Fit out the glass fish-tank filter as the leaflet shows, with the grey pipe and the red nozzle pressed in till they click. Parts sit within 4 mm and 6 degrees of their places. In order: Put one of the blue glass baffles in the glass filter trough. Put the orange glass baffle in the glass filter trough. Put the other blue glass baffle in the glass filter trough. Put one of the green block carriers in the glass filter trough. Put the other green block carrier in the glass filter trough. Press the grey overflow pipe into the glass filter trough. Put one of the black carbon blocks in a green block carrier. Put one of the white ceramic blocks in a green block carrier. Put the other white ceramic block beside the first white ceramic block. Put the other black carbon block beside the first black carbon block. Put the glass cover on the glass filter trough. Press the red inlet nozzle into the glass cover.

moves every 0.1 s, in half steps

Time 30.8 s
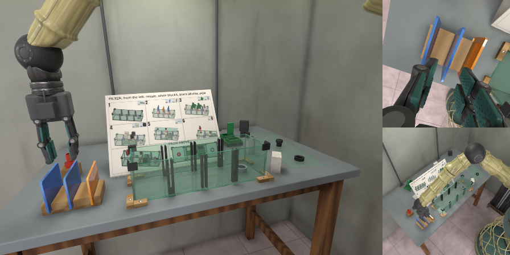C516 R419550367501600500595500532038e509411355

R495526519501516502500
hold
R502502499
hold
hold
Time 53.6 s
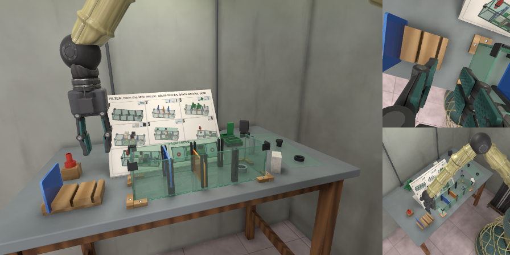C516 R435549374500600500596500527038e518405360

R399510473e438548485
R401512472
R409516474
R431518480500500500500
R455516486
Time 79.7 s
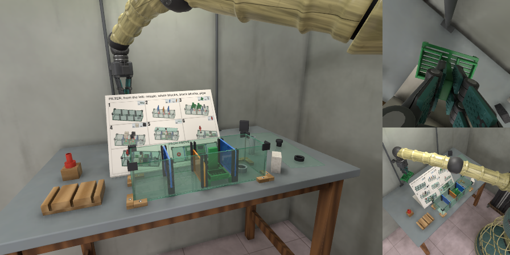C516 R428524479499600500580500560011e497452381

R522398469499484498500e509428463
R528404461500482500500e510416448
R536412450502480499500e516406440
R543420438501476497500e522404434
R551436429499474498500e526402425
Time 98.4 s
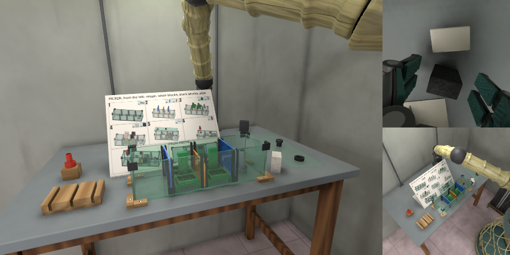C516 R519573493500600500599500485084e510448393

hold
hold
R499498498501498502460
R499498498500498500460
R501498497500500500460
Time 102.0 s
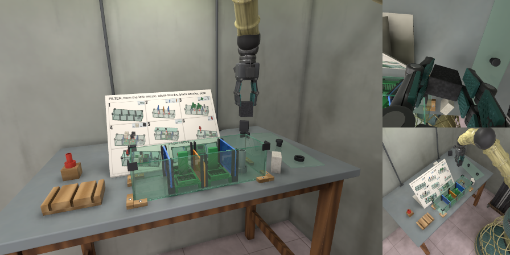C516 R557534452499600501600501503049e528399363

R508496394499490498500
R488498391499490498500e492470426
R472500396499490498500
R455504401497490499500
R444506407497492499500
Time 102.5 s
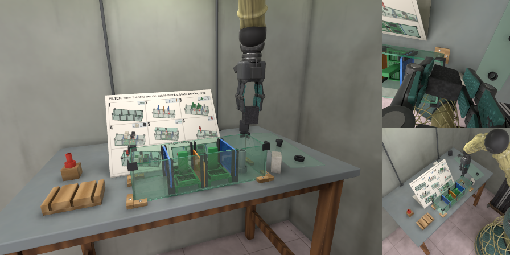C516 R552534421500600501599500513049e527390342

R437506414497492499500e470498420
R428508419498492501500e468502419
R420510426498492501500
R419510431498492501500
R419512436498490501500
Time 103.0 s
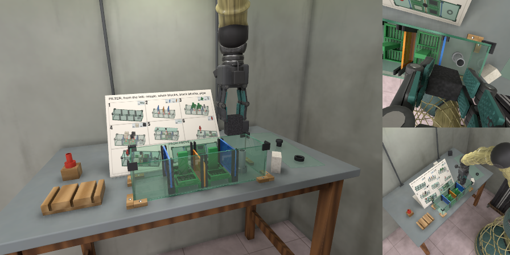C516 R531537400500600501598499521049e519391319

R421514444498490501500e474514439
R439514459498492501500e482512460
R457514474499494503500e504498491
R480508489e511490507
R495502499e506494506
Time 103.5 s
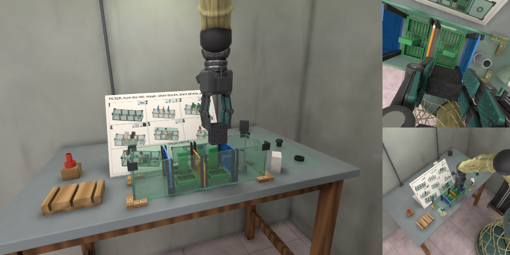C516 R520540392500600500596500526049e516393311

R497500499500500500500e505498504
hold
hold
hold
hold
hold
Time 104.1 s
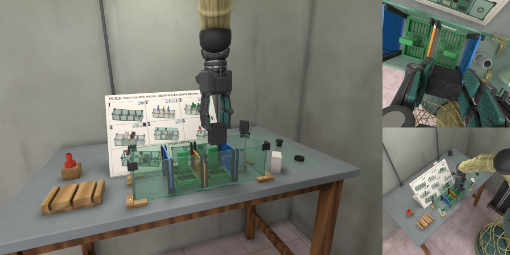C516 R519540392500600500596500527049e517392311

R500500500
hold
hold
R501522502
R502546503
R503562505e486516561
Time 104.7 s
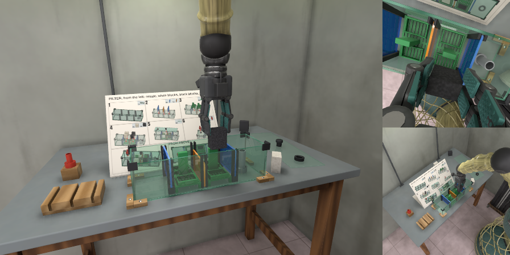C516 R519543392500600500596500526049e516394317

R501568502e486520568
R499568498e491520572
R499562498e494520570
R500548500e498516557
R502534499e501512541
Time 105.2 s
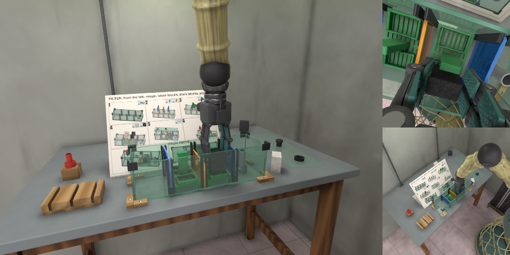C516 R519563393500600500596500527049e512399335

R501522497e504508530
R501518497e502506524
R499510498e501504513
Re500502504
hold
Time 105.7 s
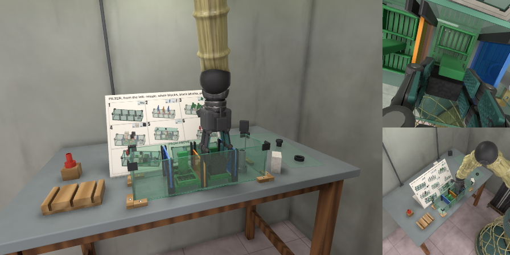C516 R519567393500600500596500527049e513401340

hold
R502502499500500500510
R502502499500500500507
hold
hold
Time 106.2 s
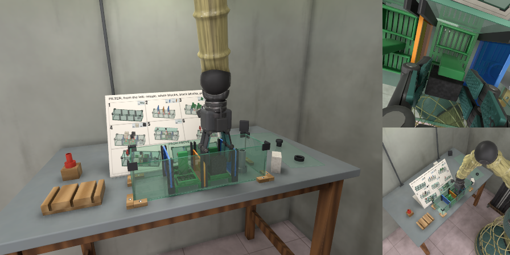C516 R520567393500600500596500527056e513401340

R499498498
hold
hold
R500474500
R500446500500500500528e500482436
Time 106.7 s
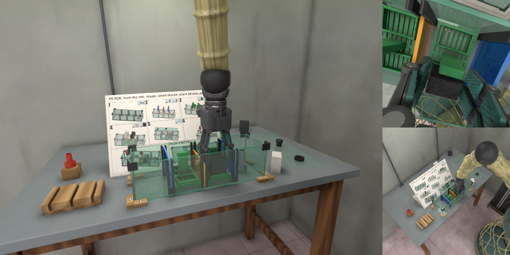C516 R519565393500600500596500527056e513400338

R501432497e501478421
R503434501e507480432
R522454518e515484473
R544474537e522488518
R563488554e528490553
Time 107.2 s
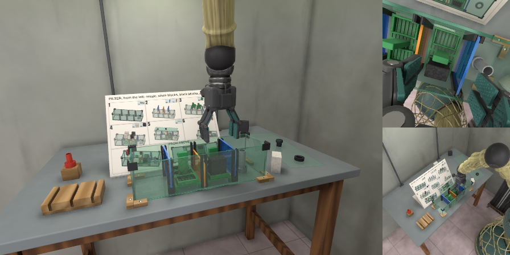C516 R525550396500600500596500527084e517394327

R572492565e532492572
R573496571e533496578
R572498574e532502576
R570500578502502499500e529508575
R564502583e528512576
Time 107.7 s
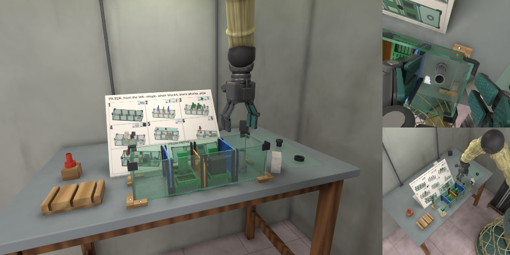C516 R544549416499600500597501526084e526393348

R557504587e524518574
R552504590e520524571
R542506593502502499500e515530570
R532508597
R518508600
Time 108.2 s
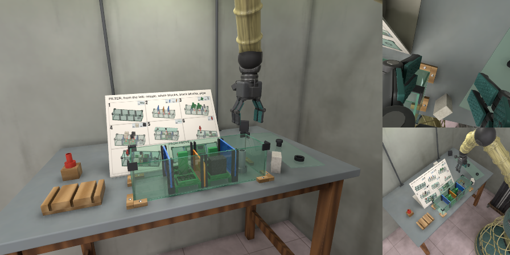C516 R557551442499600500597501525084e532400369

R508510602
R493512601e489552557
R481512599500502500500
R468512597
R459512593
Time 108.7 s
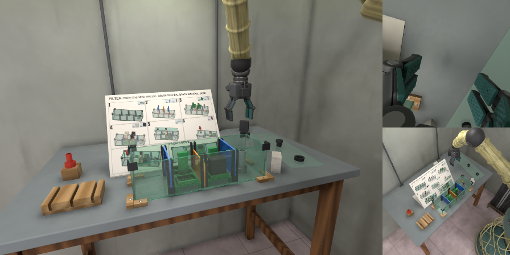C516 R554554470500600499597500524084e530414385

R450514589
R439514583e476560535
R434514577e471562530
R430516575503502501500
R426516572
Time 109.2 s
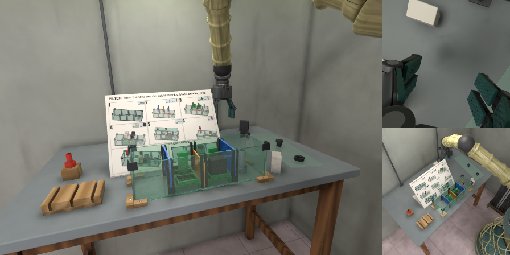C516 R539558493501600499597500524084e523432395

R423518567
R422520561e483568526
R427522553e483568523
R446522538
R465520523
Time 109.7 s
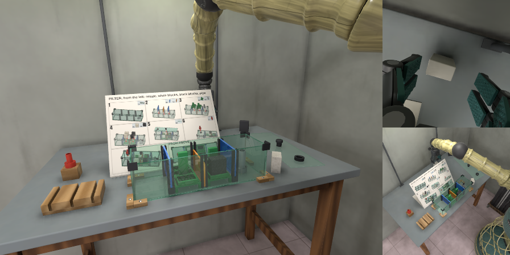C516 R520564509501600500597499523084e519450402

R482510508
hold
R498498497
hold
hold
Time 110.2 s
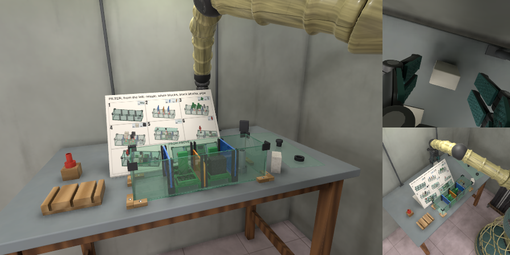C516 R518566511500600500597500523084e519452403

hold
R499496498
hold
hold
hold
R502514499500502500500
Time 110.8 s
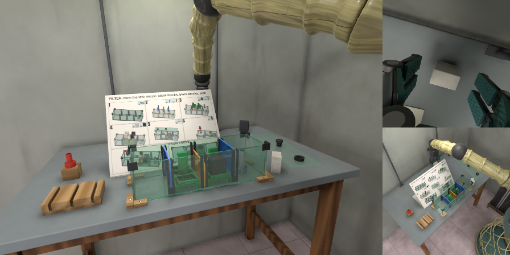C516 R517566511500600500597500523084e519452403

R502530499
R501532502500502500500
R500524500
R499512498
hold
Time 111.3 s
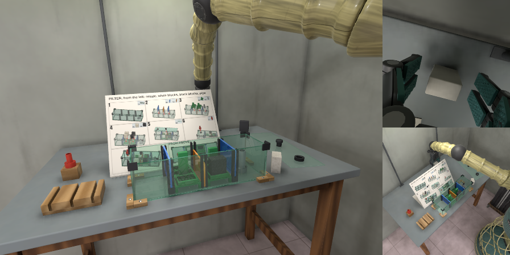C516 R518573511500600500598500522084e519456405

hold
R501498497500500500460
R501498497500500500460
R499498498500500500460
R499498498500500500460
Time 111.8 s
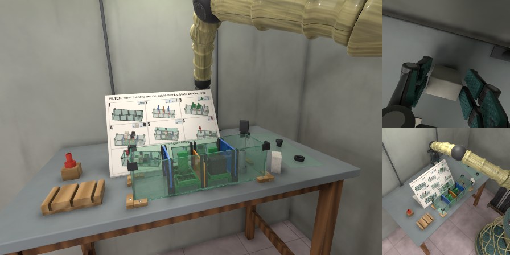C516 R518573511500600500598500522050e519456405

R502498499500500500490
R502498499500500500490
R501498497500500500490
R499498498
hold
hold
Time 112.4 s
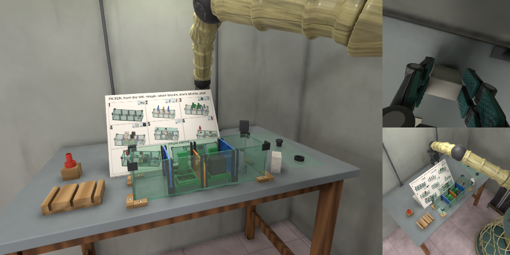C516 R518573511500600500598500522049e519456405

hold
hold
hold
R501472497
R501442497e497468483
R499414498e497458479
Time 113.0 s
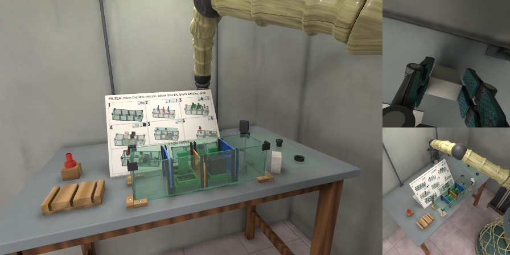C516 R518567511500600500598500522049e519453404

R500402496
R497394490
R499392487
R499394482e500446463
R498396476
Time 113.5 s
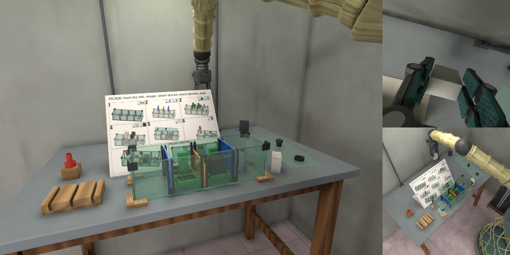C516 R517536508499600500598501522049e520437396

R492398466
R492398454
R491406440e488438435
R488416431499498498500e483442427
R485428421e485442421
